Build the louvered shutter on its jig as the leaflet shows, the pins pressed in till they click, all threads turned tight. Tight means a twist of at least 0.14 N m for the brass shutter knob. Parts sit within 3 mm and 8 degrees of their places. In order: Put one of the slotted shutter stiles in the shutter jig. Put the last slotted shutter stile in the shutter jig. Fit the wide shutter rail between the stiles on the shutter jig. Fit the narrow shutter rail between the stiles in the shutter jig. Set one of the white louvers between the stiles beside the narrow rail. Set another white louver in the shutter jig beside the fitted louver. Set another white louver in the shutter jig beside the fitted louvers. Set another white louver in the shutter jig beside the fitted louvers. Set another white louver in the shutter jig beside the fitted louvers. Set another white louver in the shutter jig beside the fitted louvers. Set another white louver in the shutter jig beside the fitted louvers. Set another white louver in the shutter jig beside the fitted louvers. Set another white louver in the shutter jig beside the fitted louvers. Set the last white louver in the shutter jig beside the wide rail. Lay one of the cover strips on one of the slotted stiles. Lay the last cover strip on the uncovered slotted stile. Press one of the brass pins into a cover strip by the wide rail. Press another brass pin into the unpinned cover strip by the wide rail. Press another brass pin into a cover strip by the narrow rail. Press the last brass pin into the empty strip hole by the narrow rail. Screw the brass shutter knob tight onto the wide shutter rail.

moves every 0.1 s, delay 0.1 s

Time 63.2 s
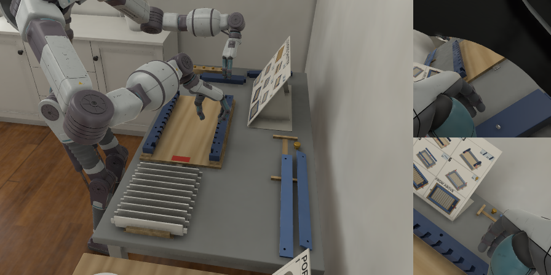C536 R504698561501600501600499496049t522523653i530593655m506593654e420633461 L531714696499600500517500598064t522484653i530400655m506399654e432665740

R456489449500479501500e429455458
R455490449500479501500e427453465
R453491449500478501500
R454490449500479501500
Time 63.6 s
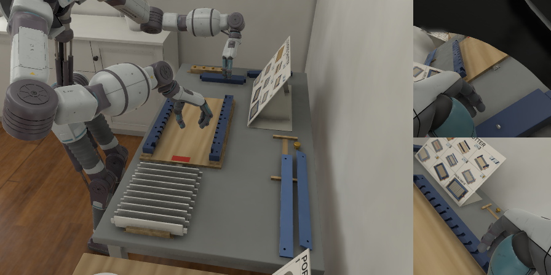C536 R485693541500600501597500525049t522523653i530593655m506593654e391615444 L531715696500600500517500598064t522484653i530400655m506399654e431665740

R456491449500479501500
R459491452500480501500
R462492455500482501500
R463493458500483501500
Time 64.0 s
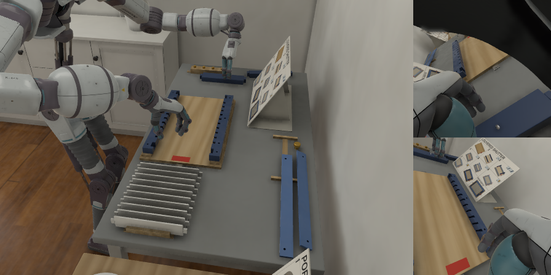C536 R469690523500600500587500550049t522523653i530593655m506593654e362598438 L530715696500600500517500598064t522484653i530400655m506399654e431665740

R463493457500484501500
R461492456500484501500
R459491453500486501500e453477510
R458491451500489501500
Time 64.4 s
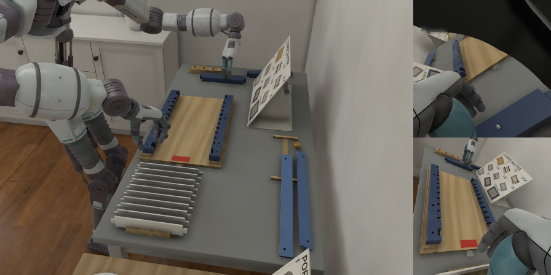C536 R451686504500600499570500571049t522523653i530593655m506593654e342586440 L531715696500600500517500598064t522484653i530400655m506399654e431665740

R462492456500493501500
R469493464500496501500
R480497478
R492500490
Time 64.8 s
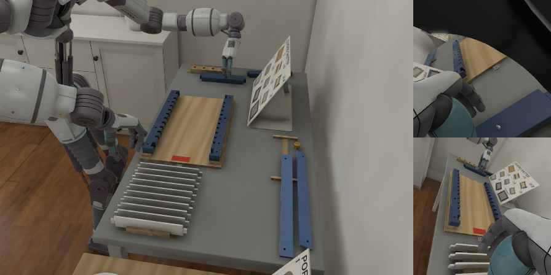C536 R435682487500600500562500579049t522523653i530593655m506593655e324578445 L531714696500600500517500598064t522484653i530400655m506399654e432665740

hold
hold
hold
hold
